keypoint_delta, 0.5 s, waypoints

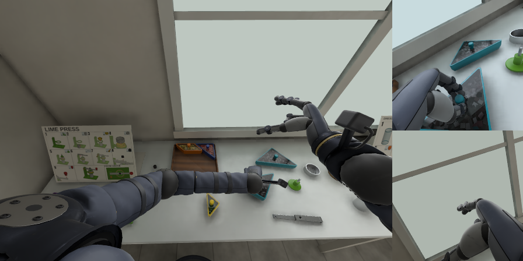R 203 249 317, -60 45 66, 59 -30 75, 96, tips 15 -12 123, 24 105 124, 6 106 125, -10 40 67, -21 39 60. L 303 680 344, 33 94 -3, -23 5 -97, 11, tips 15 -33 124, 25 -59 125, 6 -60 125, -10 -40 62, -21 -40 56. Base. Camera 1595, 0 69 72, 100 0 0

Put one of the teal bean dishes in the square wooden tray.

R500500500t500500500i499500500m500500500r500500500l499500500 L500487500503498512498500489t502482494i498509497m500508497r500499496l500500497 B500500500
